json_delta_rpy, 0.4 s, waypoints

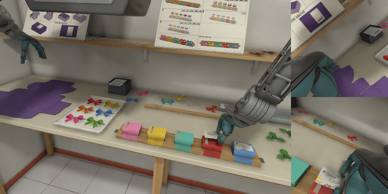R 143 -429 63, -4 22 -97, 100 10 -2, 22, tips 17 21 107, 17 72 108, 6 45 63, -10 43 56. L 145 475 248, 1 -1 -100, -100 2 -1, 96, tips 15 12 123, 21 -106 124, 4 -106 125, -13 -107 122. Base. Camera -491 -363 476, 85 32 -41, 37 -93 5

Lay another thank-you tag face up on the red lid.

{"right": {"position": {"x": -5.6, "y": -2.0, "z": 0.0}, "rotation": {"roll": 0.0, "pitch": 0.1, "yaw": 1.3}, "grip": 0.07, "thumb": {"thumb_x": 0.0, "thumb_y": 2.0, "thumb_z": -1.0}, "index": {"index_x": 1.0, "index_y": -4.0, "index_z": -1.9}, "middle": {"middle_x": 0.0, "middle_y": -1.0, "middle_z": 2.0}, "ring": {"ring_x": 0.0, "ring_y": -1.0, "ring_z": 2.0}}, "left": {"position": {"x": 0.1, "y": 0.1, "z": 0.2}}, "base": {"forward": 0.1, "left": 0.0, "turn_left": 0.0}}
